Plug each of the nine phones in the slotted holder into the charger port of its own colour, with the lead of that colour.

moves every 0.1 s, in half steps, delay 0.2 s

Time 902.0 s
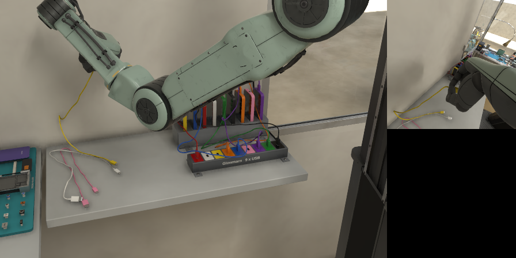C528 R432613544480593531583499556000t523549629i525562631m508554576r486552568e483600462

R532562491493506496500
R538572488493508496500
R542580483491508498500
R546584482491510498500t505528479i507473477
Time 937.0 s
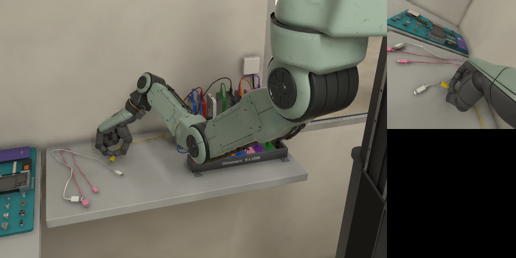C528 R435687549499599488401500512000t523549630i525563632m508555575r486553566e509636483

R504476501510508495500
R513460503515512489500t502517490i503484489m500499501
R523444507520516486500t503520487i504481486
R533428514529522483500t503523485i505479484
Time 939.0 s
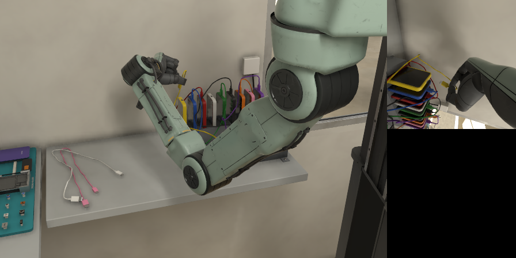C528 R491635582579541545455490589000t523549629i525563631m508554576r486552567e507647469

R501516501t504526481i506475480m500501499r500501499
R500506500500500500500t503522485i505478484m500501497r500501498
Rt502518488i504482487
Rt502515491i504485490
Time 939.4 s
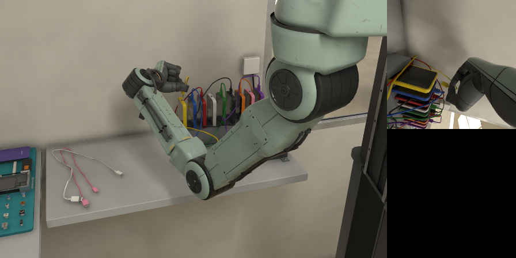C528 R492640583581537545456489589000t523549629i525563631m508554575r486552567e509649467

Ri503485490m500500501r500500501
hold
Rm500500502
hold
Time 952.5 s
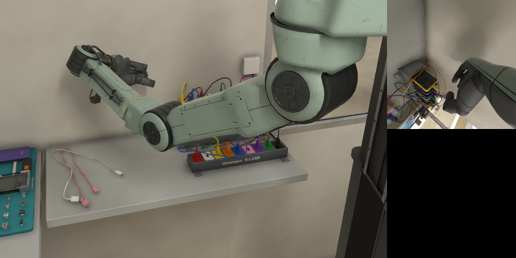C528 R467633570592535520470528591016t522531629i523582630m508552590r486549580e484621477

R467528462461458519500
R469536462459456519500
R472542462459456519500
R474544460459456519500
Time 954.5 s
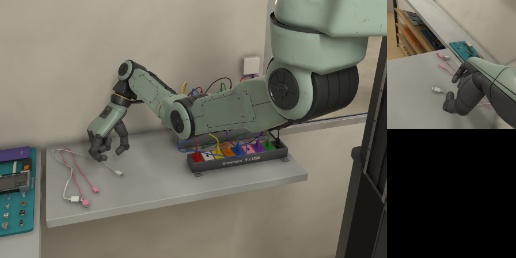C528 R436680535505600496425501434016t522532629i523582630m508552590r486549580e500622489

hold
hold
hold
R501512499500498500500t500501500i500498500
R503528497t500504500i500495500
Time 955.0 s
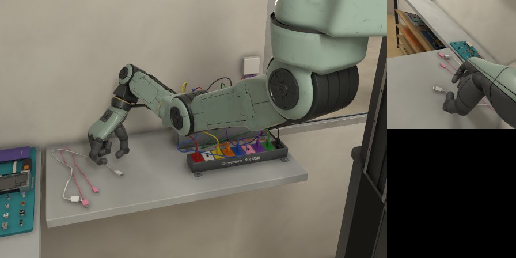C528 R436682535505600495425500434016t522532629i523582630m508552590r486549580e499620490

R501538496500498500500
R501540496501498501500t500504500i500495500
R503530497501498501500
R503520497
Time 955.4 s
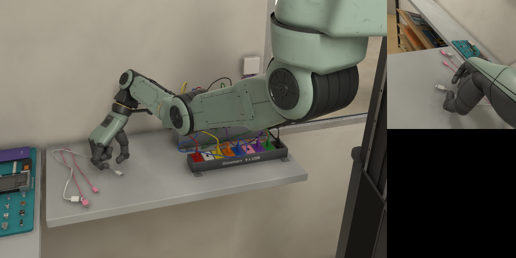C528 R436688534505600495426500433011t522534629i523578630m508552590r486549580e499619491

Rt500502500i500499500
hold
R501504499t500502500
Rt500505497i501493497m500500498r500500499
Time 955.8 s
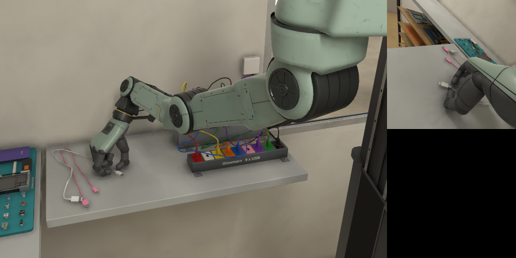C528 R436692534504600495427500432007t522537629i524575630m508552590r486549580e499619491

Rt502513493i503485493m500500496r500500496
R500502500t503522488i505477487
Rt504524486i505477486m500500496r500500496
Rt503522488i504480489m500500496r500500497
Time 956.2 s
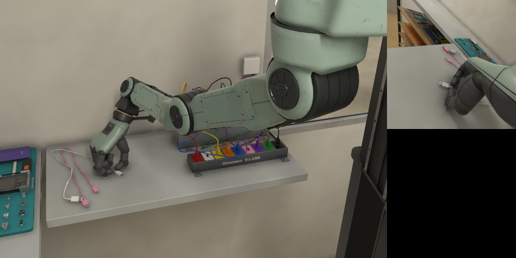C528 R437693534504600495427500432000t523543626i525568627m508552588r486549578e499619491

Rt503522487i504480488m500500496r500500497
Rt503524485i505478486m500500496r500501497
Rt503523486i505479486m500500496r500501497
Rt504526483i506476483m500500496r500501497
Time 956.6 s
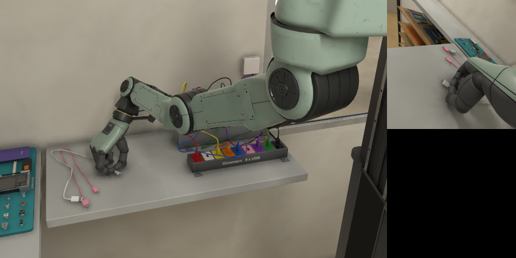C528 R436692534504600495427500432000t524547626i526563627m508552583r486549574e499619491

Rt504527482i506476482m500500496r500501497
Ri506475481m500501497r500501497
Rt504528481
R500494500t504528480i506474480m500502499r500501498
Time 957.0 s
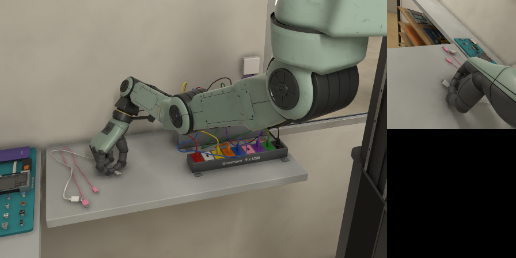C528 R436692534504600495427500432000t523548628i525562629m509552578r486550570e499619491

R503486500r500501499
R500476500
R500470500t504526482i506476482m500500499r500501499
R500478500t503523485i505479485m500500498r500501498
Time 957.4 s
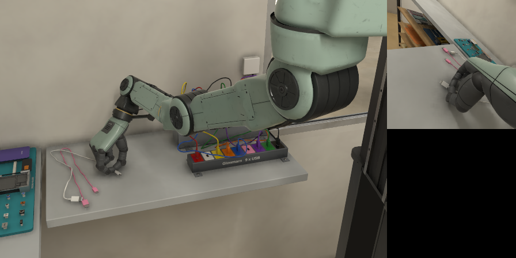C528 R437691534504600495427500432000t523548629i525562630m509554576r486551567e499620490

Rt502520488i504482488m500501497r500501498
Rt501516491i503486491m500501498
Rm500500501
Rr500500501
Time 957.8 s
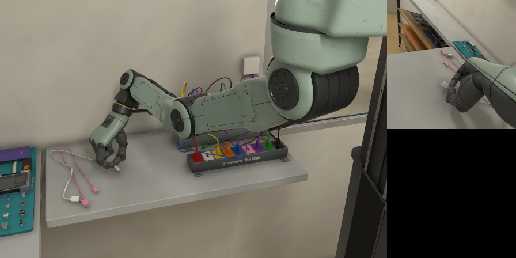C528 R437686534504600495427500432000t523548629i525562631m509555574r486552566e500621490

Rt502516490
hold
R500498500m500500501
R503488503504504498500r500499501
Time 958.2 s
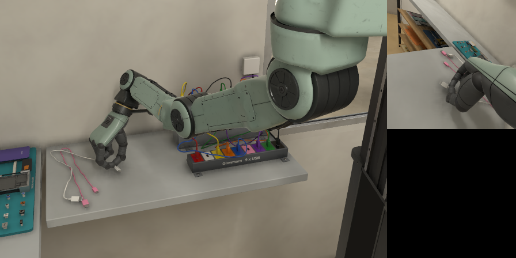C528 R437686534504600495427500432000t523548630i525562631m509555575r486552566e500621490

R507476504508510497500
R511466502511516497500
R513460503512518495500t502519488i504483488
R514456505514520494500t503523484i505479484
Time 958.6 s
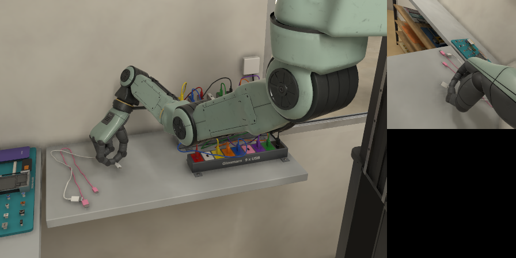C528 R438683535506600499423504436000t523548630i525562631m509555575r486552567e501625488

R516448506518522495500t504526482i506477482
R517442507521526495500t504528479i506475479
R520438507522528493500t505531476i507473476
R522432511525532493500
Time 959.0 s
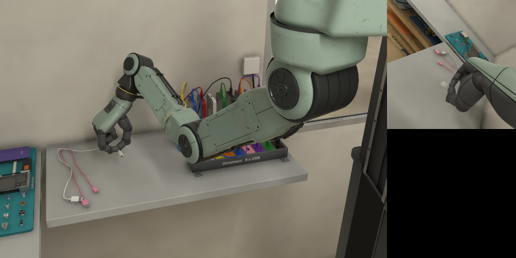C528 R441672537510599511414514451000t523548630i525562631m509555575r486551567e504634482

R526424515529536494500t505530477
R529416518532540494500
R535406521538544494500
R540398525544548493500
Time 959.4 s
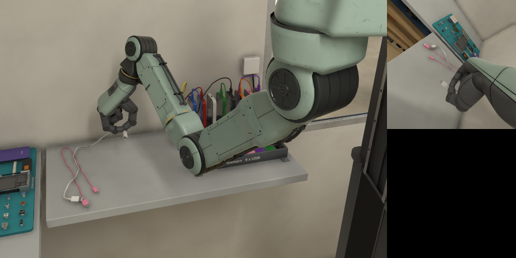C528 R447655540519594527405525480000t523548630i525562631m509555575r486551567e505639477

R543396524545550492500
R546396527542550489500
R551400532537550485500
R559402536534552482500
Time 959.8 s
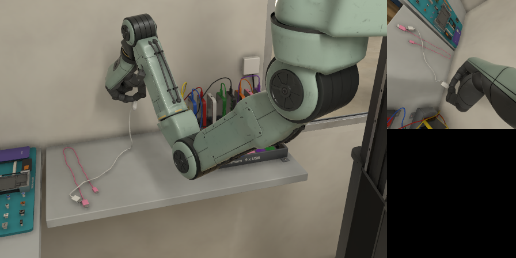C528 R457632546537581545407528524000t523548630i525562631m509555575r486551567e501639474

R566406537530554481500
R572408540529556480500
R580416542530558481500
R585424543532556483500
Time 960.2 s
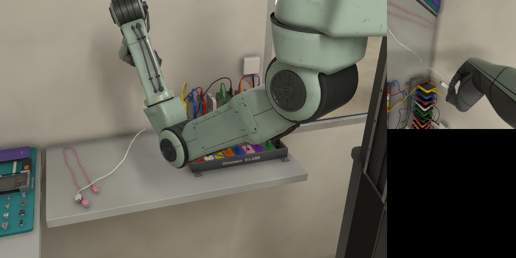C528 R473611554563565542429527565000t523548630i525562631m509555575r486551567e494632476

R589434544533554481500
R590444543534552482500
R580458539532544485500
R569472534526534486500
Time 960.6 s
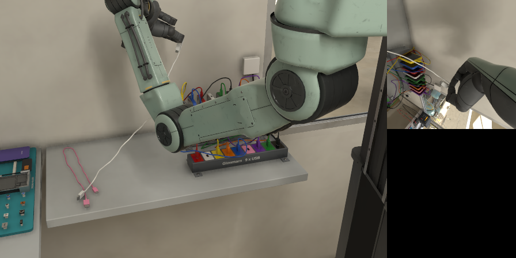C528 R493594562584548523467514593000t523548630i525562631m509555575r486551567e491625481

R551482524519524488500
R534488516512516492500
R516494509507508495500i507473477
Rt504526481i506476481m500500499r500501499
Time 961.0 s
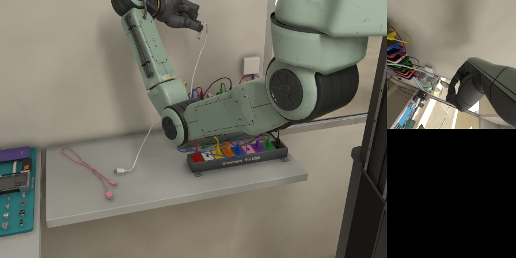C528 R507588568592539509491498600000t523548630i525562631m509555575r486551567e495623485

Rt503523484i505479484m500501497r500501498
Rt502519488i504482488
Rt502516490i503485490m500500499
Rm500499501
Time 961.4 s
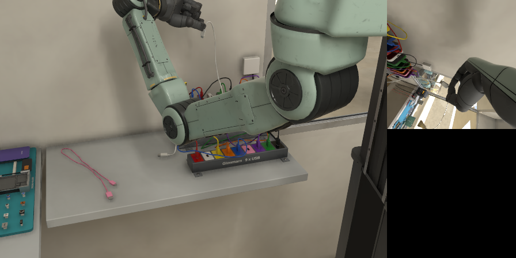C528 R508587568592537508493496600000t523548630i525562631m509555574r486552566e495623485

Rm500499502r500500501
hold
hold
Rm500500501
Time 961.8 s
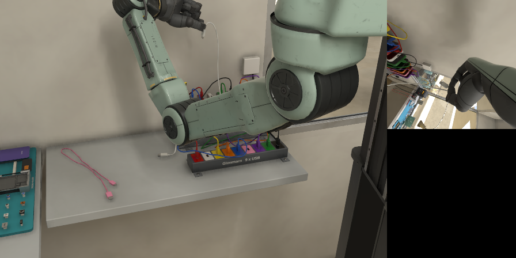C528 R508587569592537508493496600000t523548630i526562631m509554574r486552566e495623485

hold
Rr500499501
hold
hold
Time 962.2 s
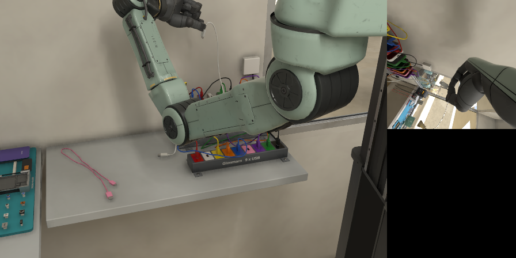C528 R508587569592537508493497600000t523548630i526562631m509554575r486552566e495623485

hold
hold
hold
hold
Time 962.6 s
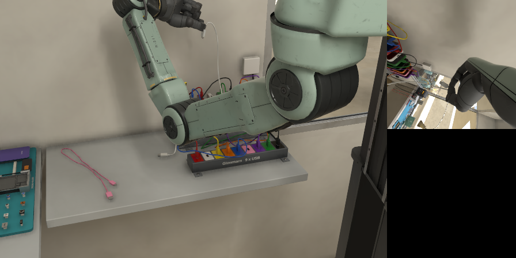C528 R508587569592537508493497600000t523548630i526562631m509554575r486551567e495623485

hold
hold
hold
R500502500
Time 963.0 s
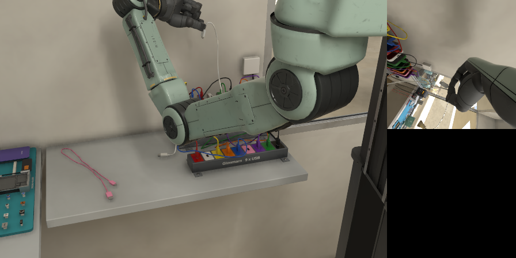C528 R508587569592537508493497600000t523548630i526562631m509554575r486551567e495623485

R504510504
R508520509
R512538519497502500500
R517556529496504499500
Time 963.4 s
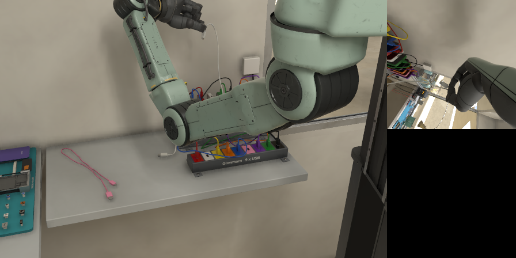C528 R509589569592537508493496600000t523548630i526562631m509554575r486551567e496624485

R521574540494504500500
R521586546494504500500
R520594547494504500500t502518489i503484489
R515596546496502502500t503521486i504481486
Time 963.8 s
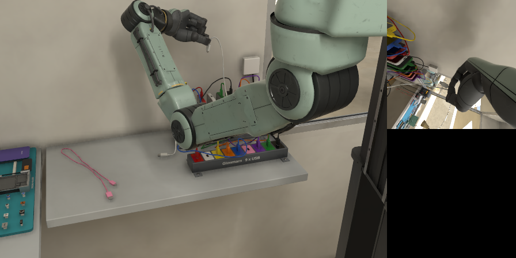C528 R513603576593537504496500600000t523548630i526562631m509554575r486551567e500626486

R511592539496502502500t503523484i504479484
R506586532497502500500t504526481i506476481
R504574522t504528479i506474479
R502562513499500501500t505531476i507472476
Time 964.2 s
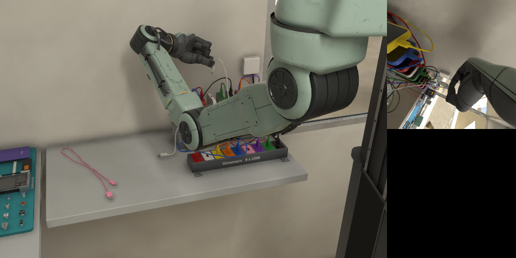C528 R516624586593537499499504600000t523548630i525562631m509554575r486551567e505628487

R500548506
R500534503
R500522500
R500512497
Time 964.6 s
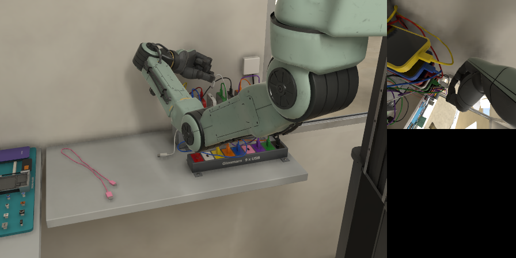C528 R516636588593537498500505600000t523548630i525562631m509554575r486551567e506629487

hold
R500500500
hold
hold
hold
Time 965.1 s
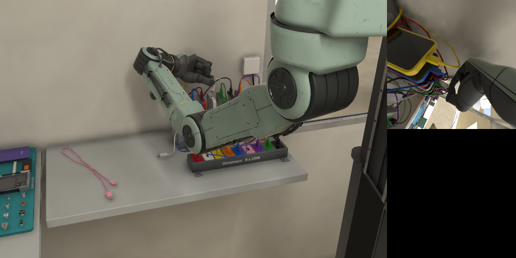C528 R516639588593537498500505600000t523548630i525562631m509554575r486551567e507631487

R500494500500492500500
R499486499500482500500
R500480497500472500500
R501474496500464500500
R503472497500456500500
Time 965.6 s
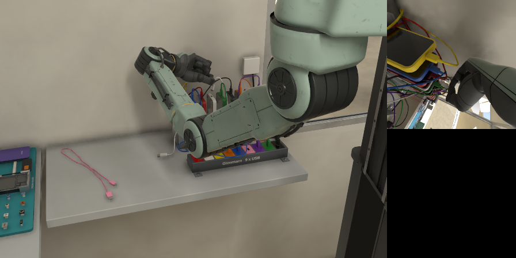C528 R516638589593538504493505600000t523548630i525562631m509554575r486551567e508634485

R501474499500452500500
R503478497500450500500
R503484497501448499500
R503488497501448499500
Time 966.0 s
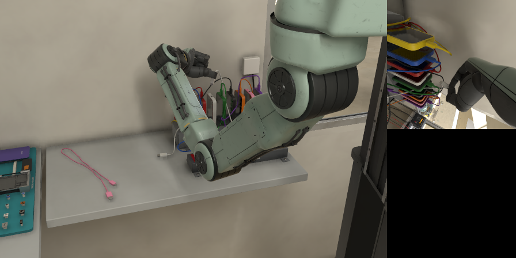C528 R516632589586538534461505592000t523548630i525562631m509554575r486551567e515645477

R501494499500450500500
R503498500499454501500
R503500500499456501500
R501502501500456500500
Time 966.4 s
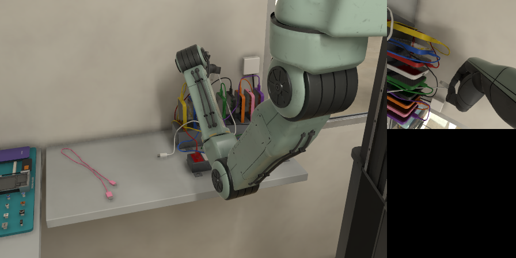C528 R515629590566537565429505570000t523548630i525562631m509554575r486551567e526653470

R501502501500454500500
R503504500499454501500
R504502501499454501500
R504504501497454500500
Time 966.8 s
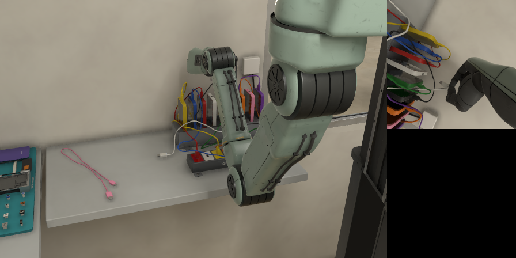C528 R514629591541537584409505542000t523548630i525562631m509554575r486551567e535656468

R503504503497454500500
R503504503499450501500
R503506503499446501500
R503506503497444500500
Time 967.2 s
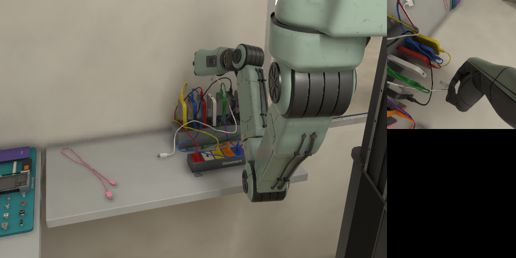C528 R513629591510537593400506508000t523548630i525562631m509554575r486551567e543655471

R503512503497444500500
R503520503497442500500
R504524501497444500500
R504524501497450500500
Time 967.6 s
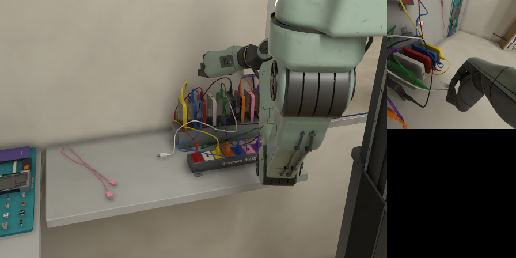C528 R512630591471536589406506467000t523549630i525562631m509554575r486551567e552649480

R501520501499462499500
R500514500499474499500
R499508499
R499502499499496499500
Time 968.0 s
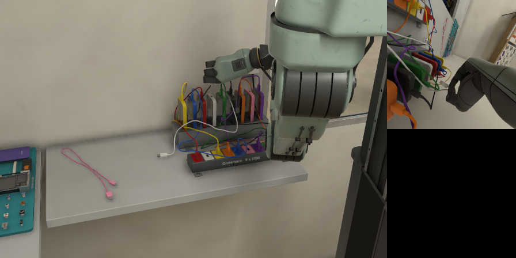C528 R511635590441536572424505435000t523549630i525562631m509554575r486551567e557638491

hold
hold
hold
R501504499501496501500
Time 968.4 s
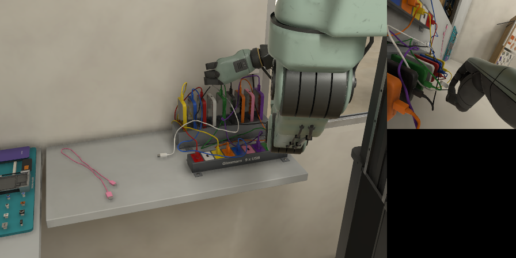C528 R511636590437537568428505431000t523549630i525562631m509554575r486551567e557636493

R500508497506490502500
R501516496511484502500
R502522494516480503500
R501518496513482503500
